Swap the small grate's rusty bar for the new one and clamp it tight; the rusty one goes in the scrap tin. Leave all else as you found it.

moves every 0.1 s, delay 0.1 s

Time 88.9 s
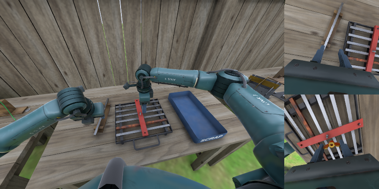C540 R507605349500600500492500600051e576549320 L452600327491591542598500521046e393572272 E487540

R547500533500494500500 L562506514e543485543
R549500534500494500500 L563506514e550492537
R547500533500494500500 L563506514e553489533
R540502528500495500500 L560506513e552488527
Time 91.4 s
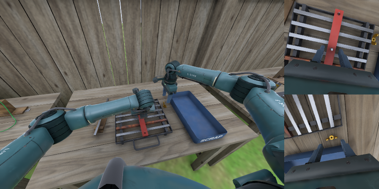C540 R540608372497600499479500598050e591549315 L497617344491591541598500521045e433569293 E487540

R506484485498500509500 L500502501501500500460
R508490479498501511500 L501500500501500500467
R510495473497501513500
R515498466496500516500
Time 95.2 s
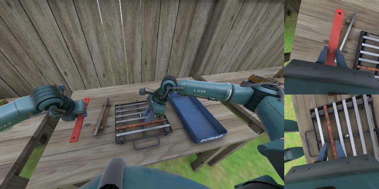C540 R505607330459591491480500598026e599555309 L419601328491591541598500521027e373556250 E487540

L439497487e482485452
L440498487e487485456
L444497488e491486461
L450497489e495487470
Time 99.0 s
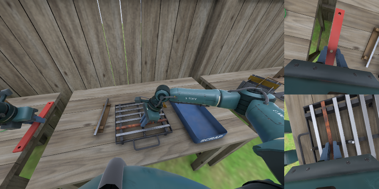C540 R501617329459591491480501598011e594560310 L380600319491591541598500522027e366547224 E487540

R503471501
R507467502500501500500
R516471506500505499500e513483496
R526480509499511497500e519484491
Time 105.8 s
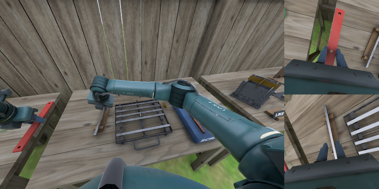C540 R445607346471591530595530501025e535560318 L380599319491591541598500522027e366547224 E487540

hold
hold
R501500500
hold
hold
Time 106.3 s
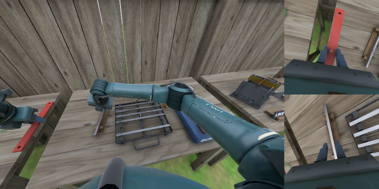C540 R444609347471591531595530501025e534560318 L380599319491591541598500522027e366547224 E487540

hold
R498508503
R495518506
R493524508
R493525508500501501500
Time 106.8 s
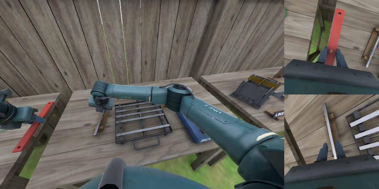C540 R443614349471591531595530501025e532563317 L380599319491591541598500522027e366547224 E487540

R494521507
R496515505
R497507502
hold
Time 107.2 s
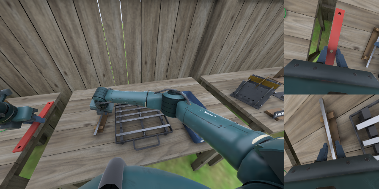C540 R440622351470590531595531500025e529566314 L380599319491591541598500522027e366547224 E487540

hold
R500499500500500500474
hold
hold
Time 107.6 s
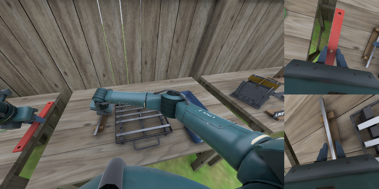C540 R440622351471590531595531500017e528566314 L380599319491591541598500522027e366547224 E487540

R501500500
hold
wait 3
R500491500
R501480500500499499500
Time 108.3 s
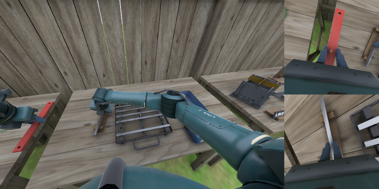C540 R440622351471591531595531500011e529565315 L380599319491591541598500522027e366547224 E487540

R501467499501494498500
R503462498502489497500
R506466497502485496500
R511474496501483495500
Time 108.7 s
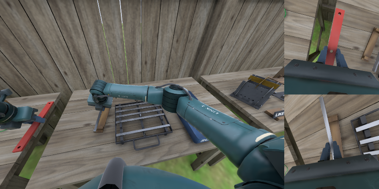C540 R441609351471591529596527512011e531558318 L380599319491591541598500522027e366547224 E487540

R516482494501482495500
R519487493502481495500
R523492492502479495500
R525495491502476495500
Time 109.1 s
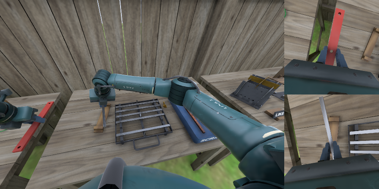C540 R448602348470593522590519539011e540554321 L380599319491591541598500522027e366547224 E487540

R530497489503472495500
R534499487503468495500
R537500486503465495500
R538500486503463495500
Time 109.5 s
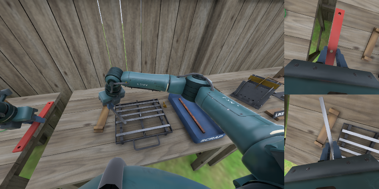C540 R462601343469594513565511576011e555554323 L380599319491591541598500522027e366547224 E487540

R540500485504462497500
R542499485504462498500
R544499484503462499500
R545500483503465500500
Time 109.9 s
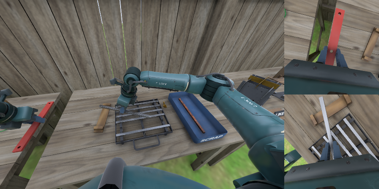C540 R480601337469595501513503599011e572553321 L380599319491591541598500522027e366547224 E487540

R544502484502475501500
R540504487501487500500
R529513491500495500500
R517522494
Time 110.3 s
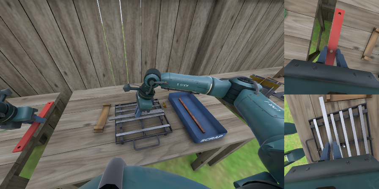C540 R498603330470595495481500598011e588555315 L380599319491591541598500522027e366547224 E487540

R508524497
R502519499
R500510500
hold
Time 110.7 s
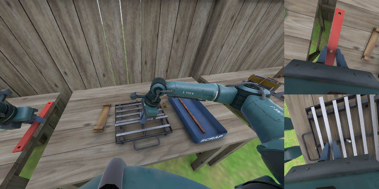C540 R501612329470595494481500598011e590558313 L380599319491591541598500522027e366547224 E487540

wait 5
R500500500
R500502499500499500500
R500504499
R500505500
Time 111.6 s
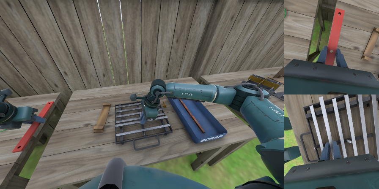C540 R500613329470595494480500598011e590559313 L380599319491591541598500522027e366547224 E487540

R501505500
R501505500
R501504500
R500504500
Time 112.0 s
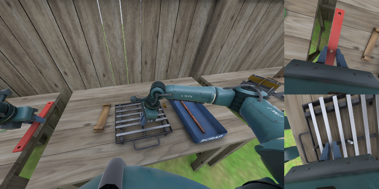C540 R501616329470595494480500598011e590560313 L380599319491591541598500522027e366547224 E487540

R500505499
R500505499
R500503499
hold
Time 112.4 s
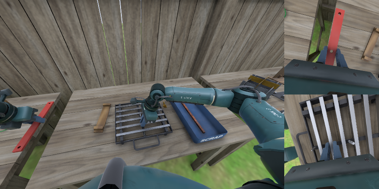C540 R500618329470595494480500598011e590561313 L380599319491591541598500522027e366547224 E487540

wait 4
R500499500
hold
hold
hold
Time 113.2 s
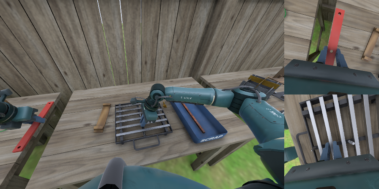C540 R501618329470595494480500598011e590561313 L380599319491591541598500522027e366547224 E487540

R500500500500500500514
hold
hold
hold
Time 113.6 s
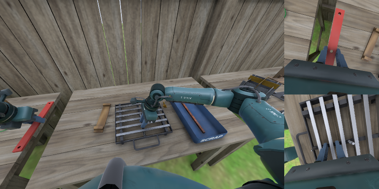C540 R500618329470595494480500598025e590561313 L380599319491591541598500522027e366547224 E487540

R500497500 L504499500
R500489499 L513499502
R501480500 L525499505
R503475503 L539500508
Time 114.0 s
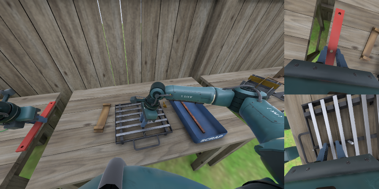C540 R501614329470595494480500598025e590559313 L386600320491591541598500522027e367548227 E487540

R505475506 L550500510
R510482510500500499500 L558500511
R515489517501500498540 L562500513
R521498524501500496500 L562501513e518512549
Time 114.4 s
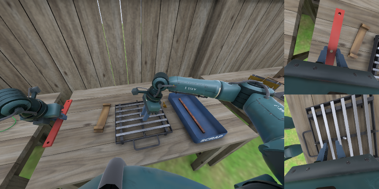C540 R505605334471596494480500598025e592555313 L410600326491591541598500522027e371555243 E487540

R528504530501500494500 L562501513
R535508538502500491500 L562500513
R540510544502500489500 L562501513
R542510546502500489500 L562501513
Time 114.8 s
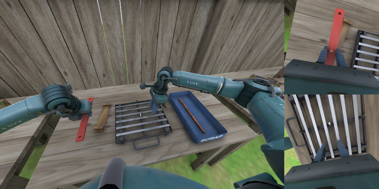C540 R519608350483598496480500598046e593553313 L438601332491591541598500522027e383560265 E487540

R542509545503500489500 L562501513
R539508542503499490500 L562500513
R533507536502499492500 L563500513
R524505527502500495500 L563500512
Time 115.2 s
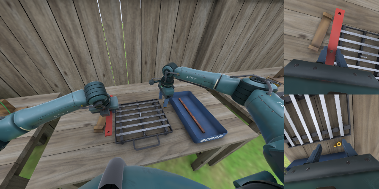C540 R536612368497600499479501598065e590552315 L465602338491591541598500522027e403564284 E487540

R516503517501500497500 L562501512
R507501507 L560502512
L553504510
L540507508
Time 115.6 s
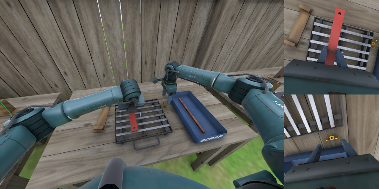C540 R540613372500600499479501598065e589552315 L490604343491591541598500522027e427564293 E487540

L525511505
L511513502
L503510500
R500500500 L500505500
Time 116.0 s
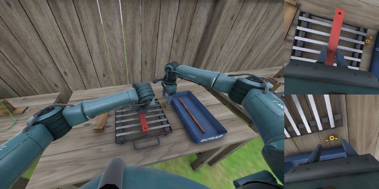C540 R540613372500600500479500598065e589552315 L497609345491591542598500521027e433566294 E487540

hold
hold
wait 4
L499499500
L499501500
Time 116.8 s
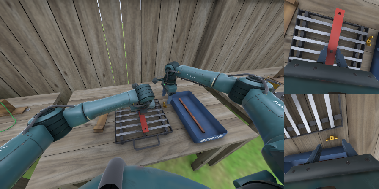C540 R540613372500600500479500598065e589552315 L497610345491591542598500521027e433566294 E487540

L499503500
L500504500
L500504500
L500504499
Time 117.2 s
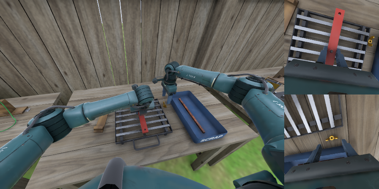C540 R540613372500600500479500598065e589552315 L497612345491591541598500521027e433567294 E487540

L500505499
L500505499
L500504500
L500504500
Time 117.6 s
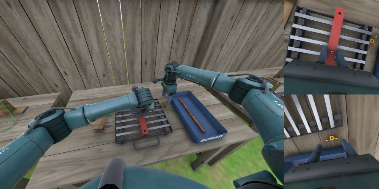C540 R540613372500600500479500598065e589552315 L497615345491591542598500521027e433568293 E487540

L501504499
L501504499
L500504500
L500504500
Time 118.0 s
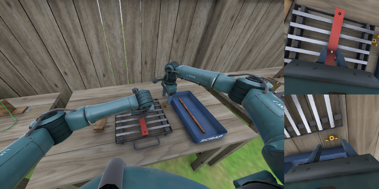C540 R540613372500600500479500598065e589552315 L497617345491591541598500521027e433569293 E487540

L500504500
L500504500
hold
hold
R500502500
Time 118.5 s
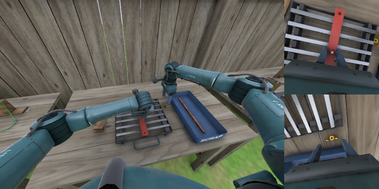C540 R540613372500600500479500598065e589552315 L497619345491591542598500521028e433570293 E487540

R500509500
R500517500
R499525500
R500529500
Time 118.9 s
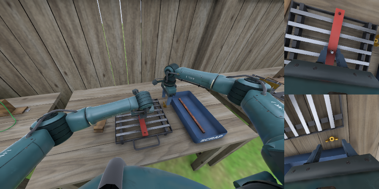C540 R540618372500600500479500598065e588555315 L497618345491591542598500521027e433570293 E487540

R500525500
R500518500
R500508500
R500503500
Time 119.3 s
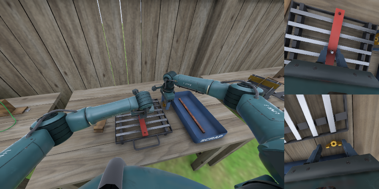C540 R540628372500600500479500598066e586558315 L497618345491591542598500521027e433570293 E487540

hold
R500500500500501500460 L500502500500500500518
R500500500500501500460
R500500500500500500460
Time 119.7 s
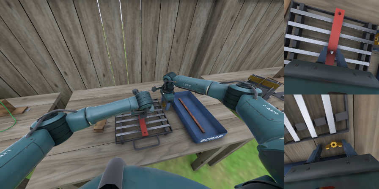C540 R540628372500600500480500598057e586558315 L497619345491591541598500521036e434570293 E487540

R500499499500500500460
R500499499500500500490
R501500500500500500490
R500500501500500500490
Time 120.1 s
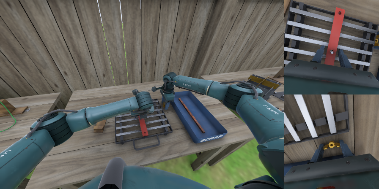C540 R540628372500600500480500598051e587558315 L497619345491591542598500521045e433570292 E487540

hold
hold
hold
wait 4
R500490500 L500491500
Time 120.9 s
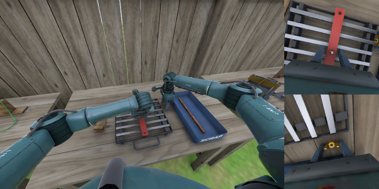C540 R540628372500600500480500598051e586558315 L497619345491591542598500521045e433570292 E487540

R500478500 L499481499
R500465500 L495475498
R500458499500499500500 L491474497
R499460498500496499500 L483480494
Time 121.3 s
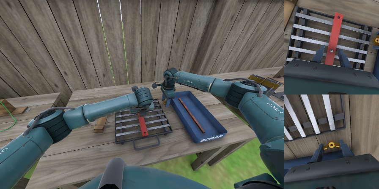C540 R540617372500600500480500598051e589552315 L496611344491591542598500521045e431566294 E487540

R495467496500493499500 L473486491
R488475493500490500500e498486503 L461491488
R483482489499487500500 L452493485
R476490484499483500500 L446494481
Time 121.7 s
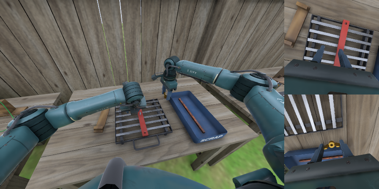C540 R537604370500600500468500595051e588547316 L482605340491590542598500521045e415565289 E487540

R469496479500478500500 L443494480
R461499474500471500500 L442494480
R454500469500466500500 L442494480
R451500467499466500500 L446494482
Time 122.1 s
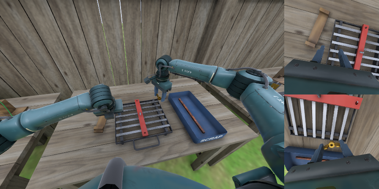C540 R522602360500600500435500576051e582547319 L457602331492591542598499521045e392563275 E487540

R453500468499470501500 L452495484
R461501474500480501500 L463496488
R471503481500491500500 L475497492
R482506488499497500500 L488498496
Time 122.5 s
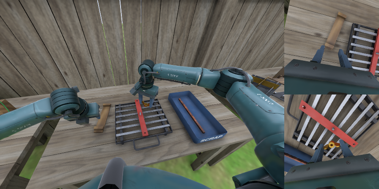C540 R503602348500600500411500546051e572548322 L438600325492591542598499521045e380560261 E487540

R491509494
hold
R500502500
R500500500
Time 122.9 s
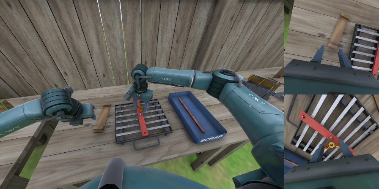C540 R499605345500600499411500545051e570549322 L436600324491591541598500521045e379560261 E487540

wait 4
R500501499
R499502498
R498504497
R498504496
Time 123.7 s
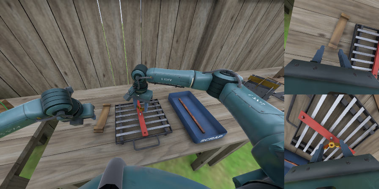C540 R499606344500600500411500545051e570550322 L436600324491591541598500521045e379560261 E487540

R499504496
R499504497
R499505499
R499506500
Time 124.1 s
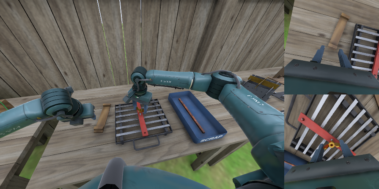C540 R498608343500600500411500545051e570551322 L436600324491591541598500521045e379560261 E487540

R500506500
R500505500
R500505500
R500505500
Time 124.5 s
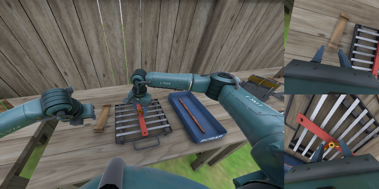C540 R498610343500600499411500545051e570552322 L436600324491591541598500521045e379560261 E487540

R500506500
R500505500
R500503500500500499500
hold
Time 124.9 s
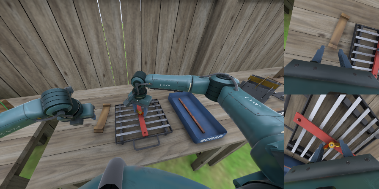C540 R498612343500600500411501545051e569553321 L436600324491591541598500521045e379560261 E487540

R500500500500500500500
hold
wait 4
R500500500500519500500
R500500500500539500500
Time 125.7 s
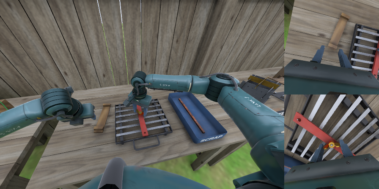C540 R498612343500600500417501555051e570553321 L436600324491591541598500521045e379560261 E487540

R500500500500546500500
R499500500500546500500
R499500500500546500500
R499500500500543500515
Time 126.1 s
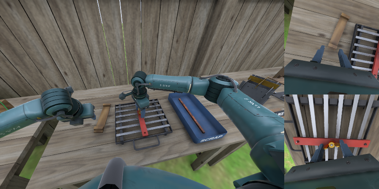C540 R498612343500600499471501596051e570555321 L436600324491591541598500521045e379560261 E487540

R500500500500527500500
hold
hold
R500500500
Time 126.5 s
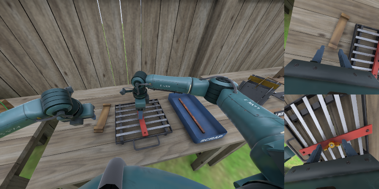C540 R498612343500600499495501600066e570556321 L436600324491591541598500521045e379560261 E487540

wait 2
R514498494
R527497486501500500500
R521498477
R506500471
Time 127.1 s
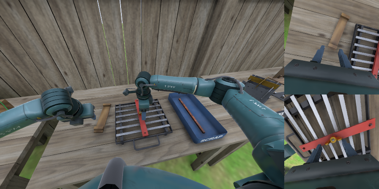C540 R505611339499600500495500600066e578555319 L436600324491591541598500521045e379560261 E487540

R492501473
R484500480
R479500489
R477500496
